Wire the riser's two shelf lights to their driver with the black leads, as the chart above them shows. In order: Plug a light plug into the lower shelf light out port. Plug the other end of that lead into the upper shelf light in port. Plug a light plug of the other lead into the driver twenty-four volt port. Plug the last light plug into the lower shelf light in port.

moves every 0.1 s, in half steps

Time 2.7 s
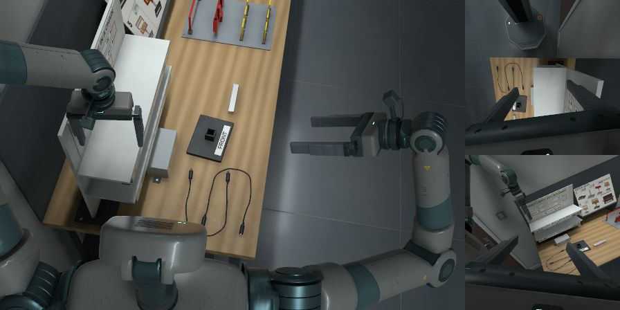C559 R550757416414544525545542579128e626799357 L439788425500600500400500499128e385671380

R497498497 L497498497
B500499501
B500495504
B500489508
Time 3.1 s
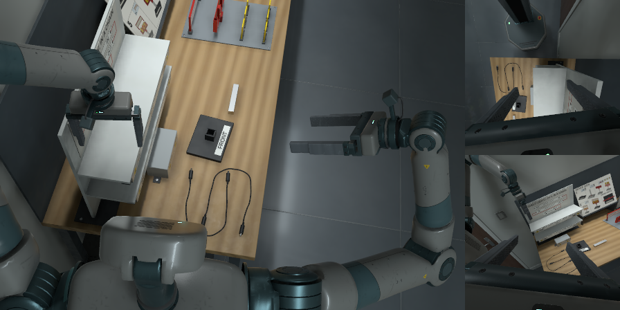C559 R550757416414544525544542579128e627799358 L438788425500600500400500498128e386671379

B499482512
B499476516
L505498497 B499471520
B499466524
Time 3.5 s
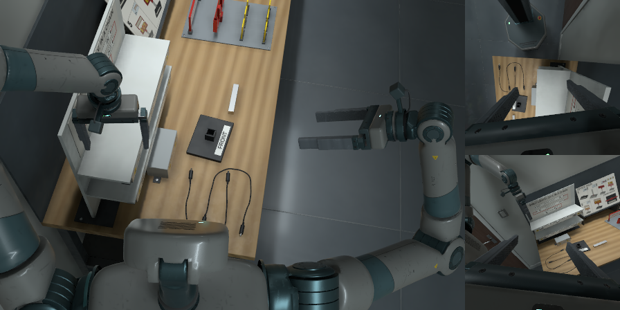C559 R555757419413544520540542581128e633799364 L443787422500600500400500493128e392671375

B499461528
B499457532
B500452535
B500448537
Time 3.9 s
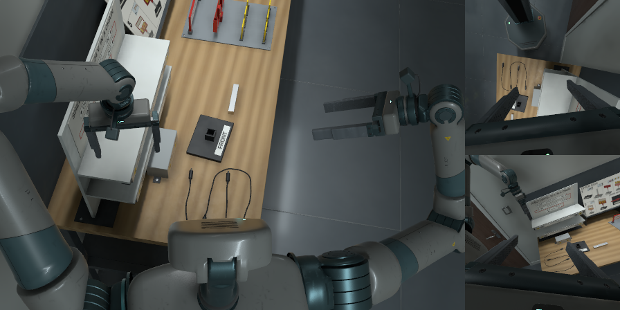C559 R561757426411544512533542584128e644799378 L450788419500600500401500484128e403671367

B499443540
B499440543
B500437545
B500435546
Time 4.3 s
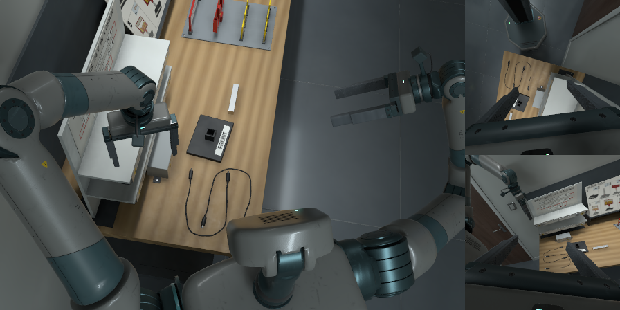C559 R571757436410544501522542588128e658799398 L461787415500600500404500472128e420671358

B499432548
B500430550
B500429551
B500429551
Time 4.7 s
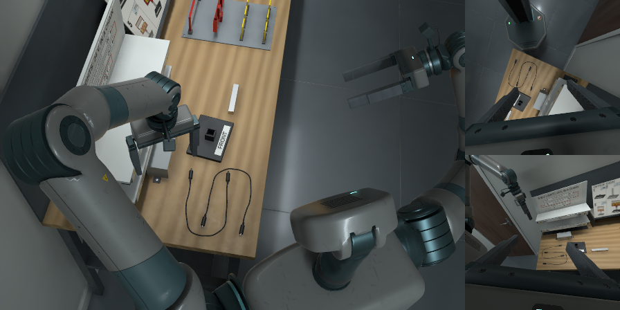C559 R579758449411544488509543590128e671799424 L474787412500600500409500458128e441671350

B500429551
B500429551
B500429551
B500430550
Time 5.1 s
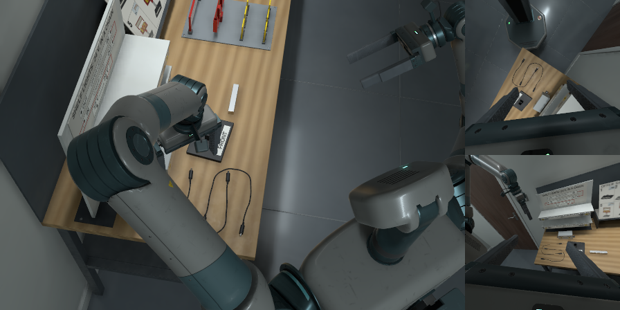C559 R586757464414544475495543590128e681799453 L487787411500600500416500445128e464671345

B500432548
B500434547
B500436545
B499439543
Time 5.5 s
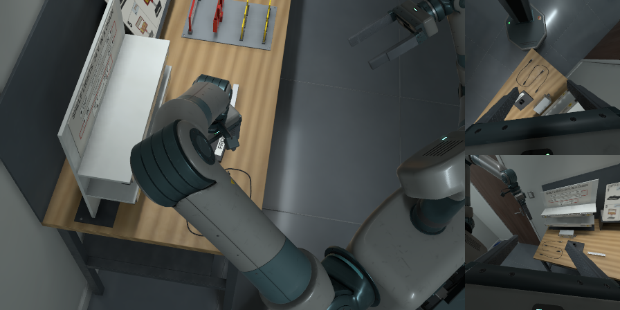C559 R590758478418544463483543589128e685799480 L500787413500600500425500434128e486671344

B499443541
B499447539
B500451535
B499456532
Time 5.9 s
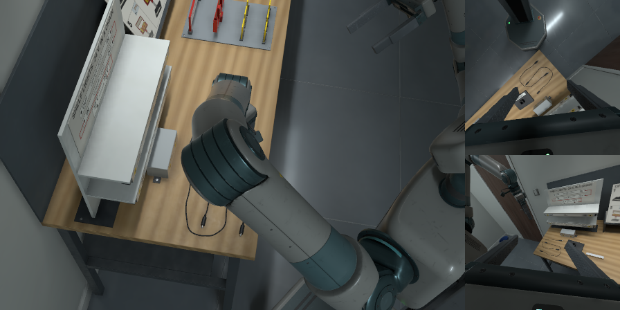C559 R592757489423544454473543587128e687799503 L509787415500600500432500427128e504671345

B499460528
B499465525
B500470521
B499476517
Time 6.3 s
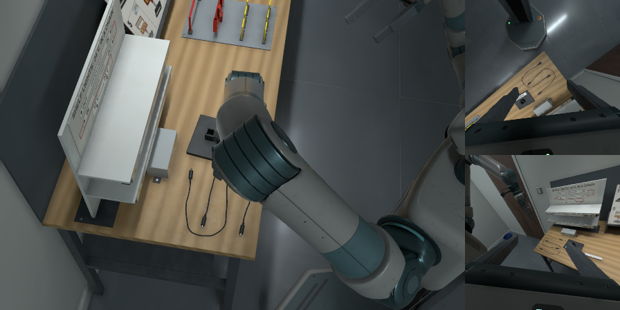C559 R593758497426544449467543584128e686799518 L515787417500600500437500422128e515671346

B499482513
B500488509
B500493505
hold
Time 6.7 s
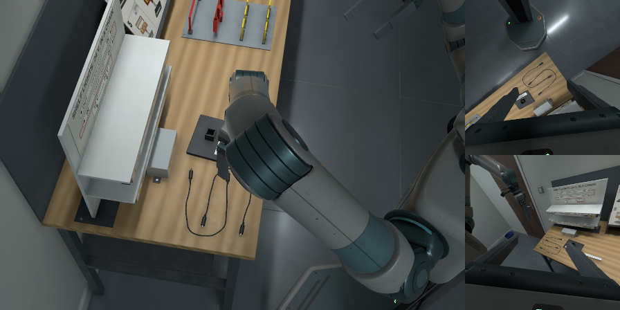C559 R592758499427544448466543584128e685799524 L517788417500600500439500421128e520671347

hold
hold
hold
hold
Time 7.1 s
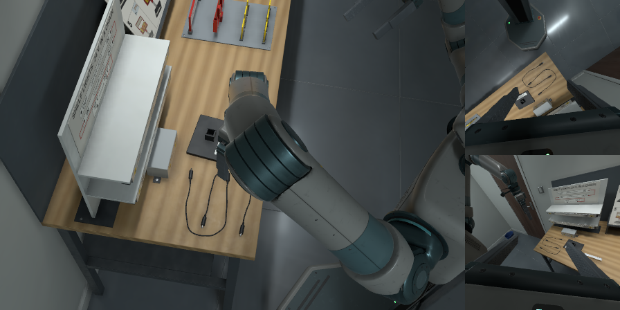C559 R592757499427544448466543584128e686799524 L517787417500600500439500421128e520671347

hold
R501504496e497508500 L500506497e497510503
R500516494e497518500 L500518494e497522503
R500532494e497536500 L500534494e497538503
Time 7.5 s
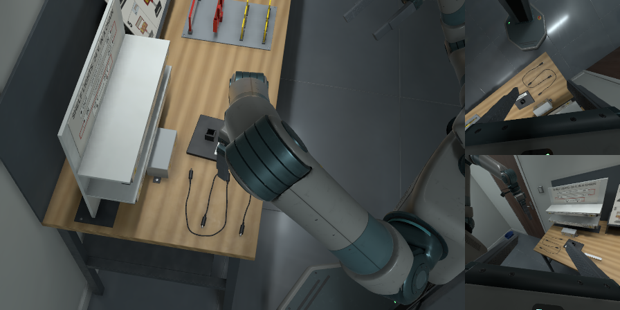C559 R593759499427544448466543584128e686800524 L517789417500600500439500421128e520671348

R500548497e498550499 L501548496e496550505
R500562497e500562494 L501562498e494560508
R501564498e501564496 L501564498e494562508
R501560496e500562497 L500560497e495560506
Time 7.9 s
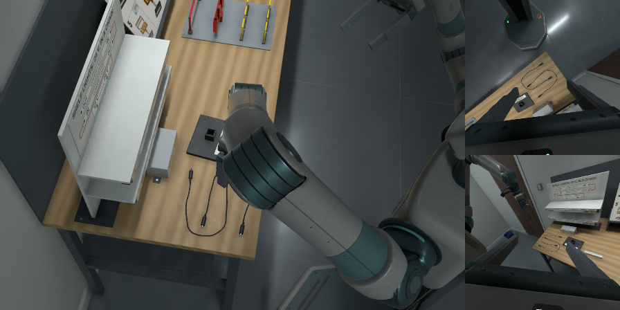C559 R592769499427544448466543584128e686809523 L517799417500600500439500421128e520680348

R501554496e498556499 L501556496e497558503
R502552494e497554500 L501554496e497556503
R501552496e497554500 L501554496e497558503
R501552496e497554500 L501552496e497558503
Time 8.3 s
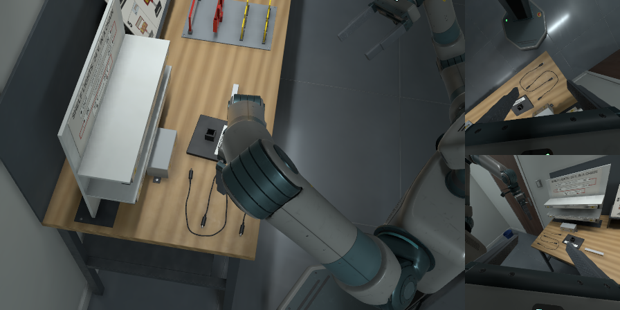C559 R593778499427544448466543584128e686818523 L517808417500600500439500421128e519689348

R500552497e497554500 L500552497e497556503
R500550497e497552500 L500550497e499556502
R501550496e497552500 L500550497e499556502
R501550496e499554502 L501550496e499556502
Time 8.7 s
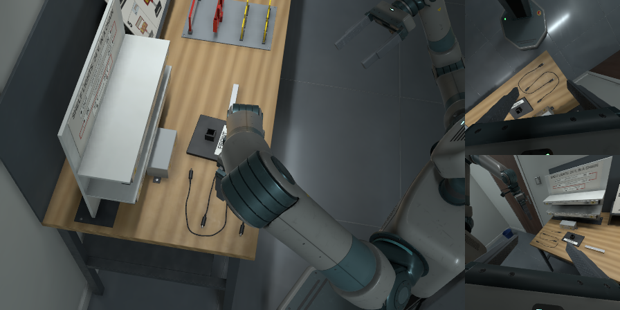C559 R593787499427544448466543584128e686827523 L517817417500600500439500421128e520698348

R501552496e497554500 L501552496e497558503
R500548497e497550503 L501548496e499556502
R500538497e495542506 L500538497e501552498
L500522497e501534498
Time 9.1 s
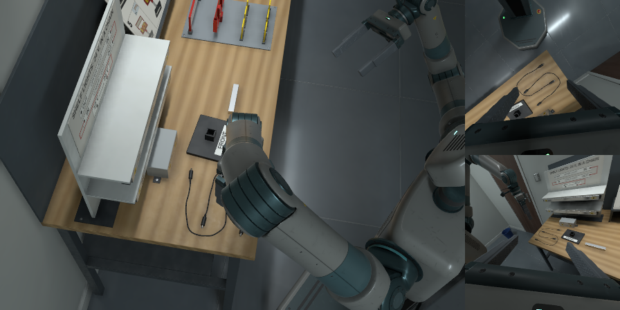C559 R592795499427544448466543584128e686835523 L517825417500600500439500421128e520706348

R501508496 Le500518500
hold
hold
hold
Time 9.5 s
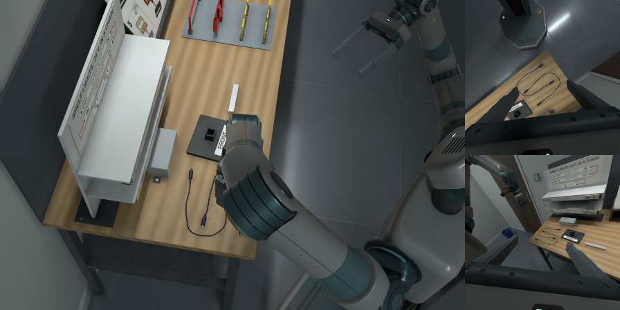C559 R593795499427544448466543584128e686837524 L517825417500600500439500421128e520708347

R486510485502496501500 L489506488505508504500e483514480
R468524473504494501491 L476510479511516509492e467524453
R445542453507488504500 L456518465517524517500e451540419
R427554438510482503491 L441522455523530522485e442554392
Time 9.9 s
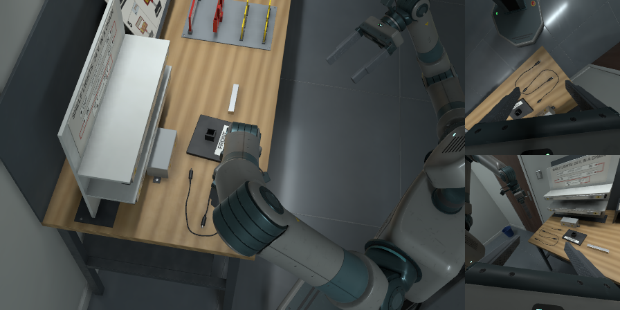C559 R587800495429545446462540583110e682839523 L513827414494600506432501426111e516711341

R416564429512478505500 L432526447525532526500e439568374
R410568423512476505491 L429524445528532529492e439584361
R409572422513476506500 L429524445528530532500e442602356
R407574421513476506491 L429524445527530533492e446620348
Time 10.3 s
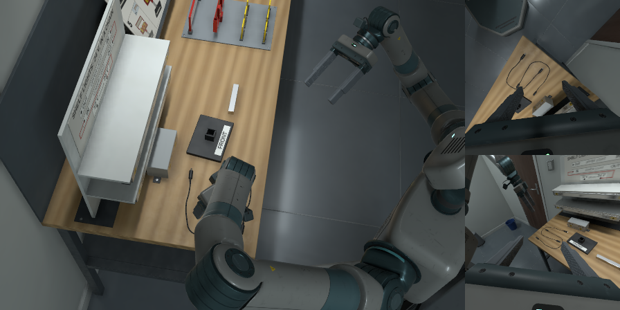C559 R572811483436547439449533580092e668846521 L501831406482596523420499440095e506723319

R407574421513476506500 L429524445524528536500e452640346
R407574421513476506491 L426524445523528538492e465656347
R409572422513476506500 L426524445524526539500e484668347
R407572424513476506491 L426524445523526541492e504672348
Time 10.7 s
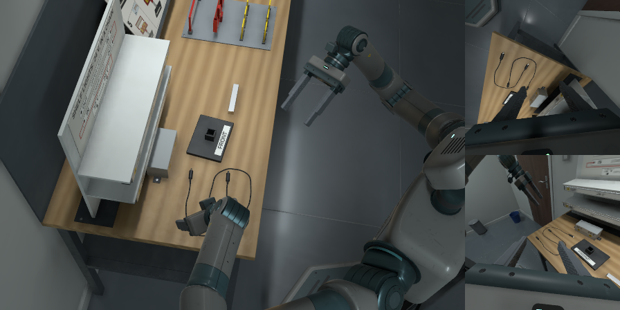C559 R556823471443550434437526574074e652853516 L488836397468586540412489453079e499748293

R409574425513476506500 L427522443522524542500e523678356
R409574425513476506491 L429520442519522542492e542668365
R411574426513476506500 L435518444513524543500e553644385
R411574426513476506491 L444514452509526542491e558614405
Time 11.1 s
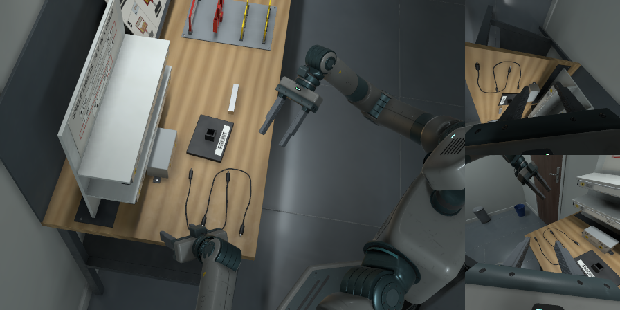C559 R541836458452553430427519565056e637858509 L477839388456572554411473464062e505775270

R409574428513476506500 L456510462499530541500e547586432
R409574428513476506491 L470506474492532540492
R409576428513476506500 L483502486478542544500
R411576429513476506491 L494500495467550551492
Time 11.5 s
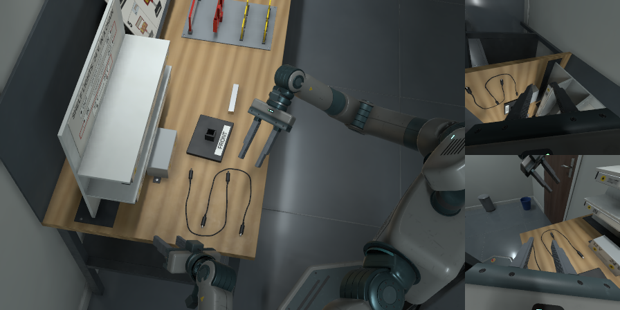C559 R525848446460556428417512555038e622860501 L471841384452565559414451484046e512787260

R409574431513476506500e413498439 L501498498454564560500
R409574431513476506500 L503498500444574568492
R411576429513476506500 L503496500436582575500
R414578429513478506500 L503496500434584578500
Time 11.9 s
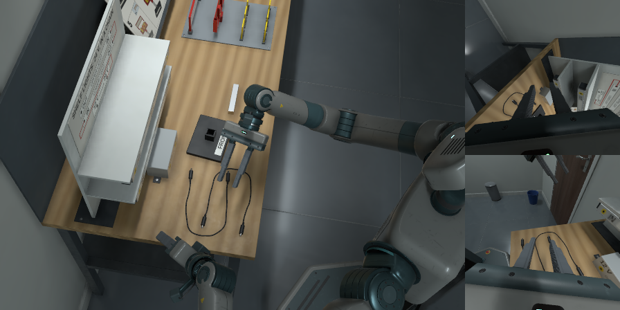C559 R510861435469561427410506543038e608859491 L471841384451564559443425535038e512787260

R424576435512480508500 L503498500435586579500
R437570444510482506500 L504498501435586579500
R454560455509486505500 L504498501435586579500
R466550466507490504500 L504496501435586579500
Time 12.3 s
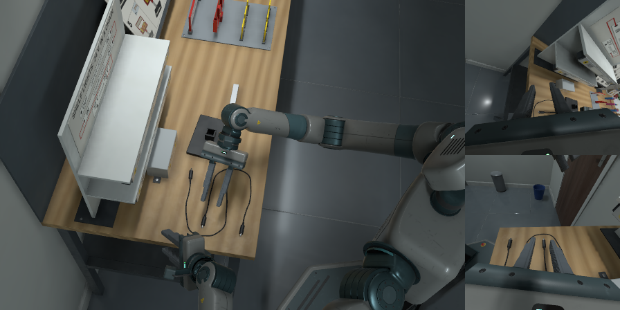C559 R499873425476564427406502533038e597857483 L471841384451564559505434575038e512787260

R481538476505494504500 L504496501434586578500
R490528484503496503500 L503496500434584578500
R497518492 L503498500440576570500
R498508496 L503498500451566561500
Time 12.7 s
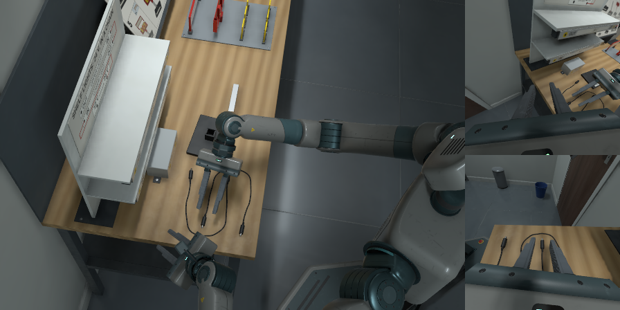C559 R497877422477565427405500531038e594857479 L471841384451564559561476576038e512787260

R501502498 L503498500464550545500
L503498500473536532500
L504498501484520518500
R503498500
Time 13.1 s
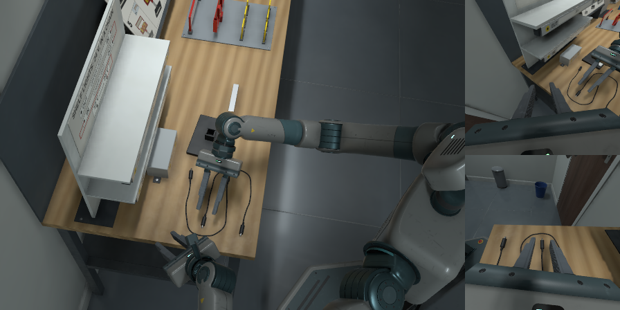C559 R497878422477565428405500531038e594857479 L471841384452564559577499564038e512787260

hold
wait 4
R504496501 L504496501
L504494501
R504496501
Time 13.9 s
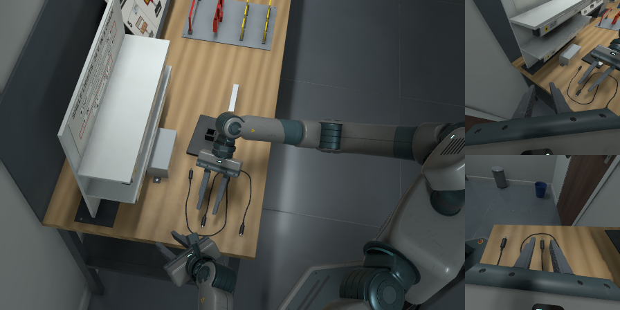C559 R497878422477565428405500531038e594857479 L471841384452564559577500563038e512787260

hold
hold
R501508493500500500486 L503498500
R498520487e496510480
R494536479
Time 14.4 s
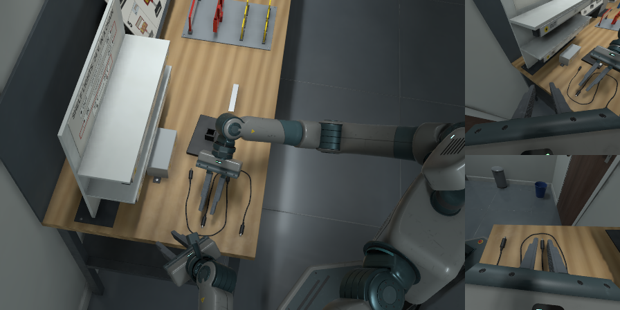C559 R497879421477565428405500531024e594858478 L471841384452564559577500563038e512787260

R493544478502502501500
R494544482
R496536489
R500522494
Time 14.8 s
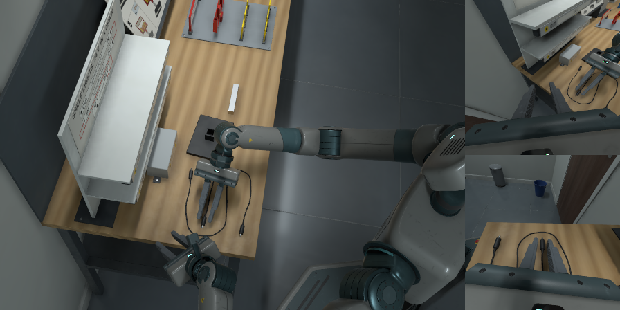C559 R495886418476565428405500532024e594860475 L471841384452564559577500563038e512787260

R501514496
hold
hold
R501500498500500500476
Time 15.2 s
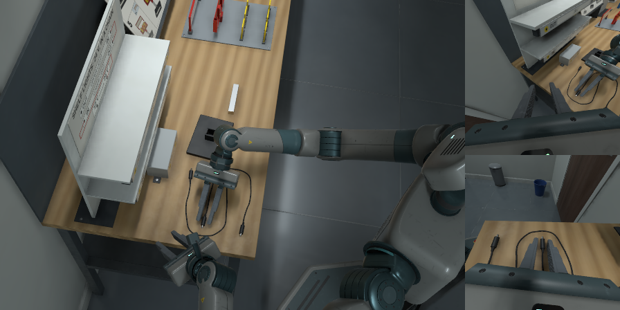C559 R495888418476565428405500532024e595861474 L471841384452564559577500563038e512787260

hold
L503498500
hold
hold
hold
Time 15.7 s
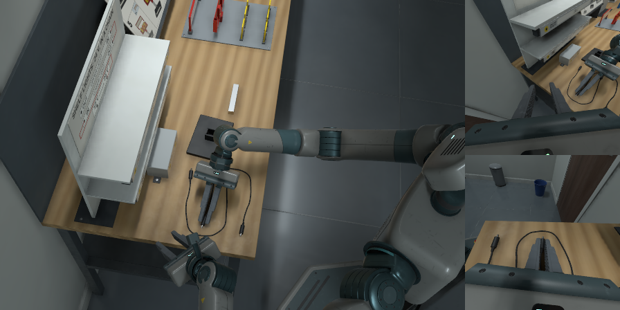C559 R495888418476565428405500531011e594861474 L471841384452564559577500563038e512787260

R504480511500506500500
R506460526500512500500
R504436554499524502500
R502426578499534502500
